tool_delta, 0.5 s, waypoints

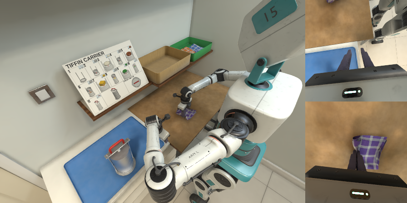R 210 885 760, 4 100 5, 64 -6 77, 3. L 29 785 483, 22 95 22, 71 0 -71, 38. Base. Camera 900, -3 69 73, 100 5 0

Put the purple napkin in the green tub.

R499518464502500499501 L500500500
